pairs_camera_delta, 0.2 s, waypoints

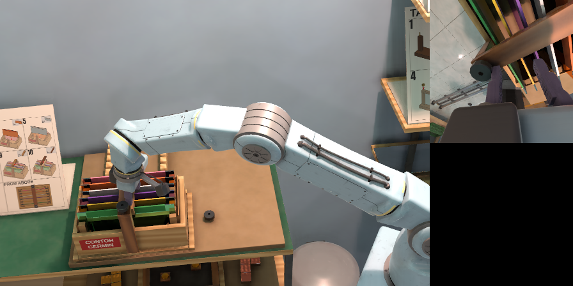R -206 135 1415, -7 73 68, 24 -65 72, 44. Base. Camera 1218, -7 -75 -66

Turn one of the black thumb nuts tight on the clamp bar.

position x=+7 y=+11 z=-13 rotation rx=+0.0 ry=+0.0 rz=-0.1 | base forward=+0 left=+0 turn_left=+0.0
